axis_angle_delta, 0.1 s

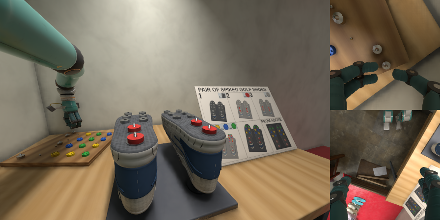R 412 -151 347, 0 0 -100, 1 100 0, 126, tips 0 -75 146, 12 74 147, -12 74 147. L 208 814 49, -1 -1 -100, -30 95 -1, 23, tips 0 21 129, 12 -19 131, -12 -20 131. Base. Head 46 11. Camera 171 67 257, 68 70 -19, 72 -70 0

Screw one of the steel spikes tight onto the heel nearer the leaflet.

right position: 0.0 0.0 0.0; rotation: -0.62 0.78 -0.09 0.1
left position: 0.0 0.2 -0.3; rotation: 0.47 -0.87 0.15 0.4; gripper: 2.3; thumb: 0.0 0.0 0.0; index: 0.0 0.1 0.0; middle: 0.0 0.1 0.0
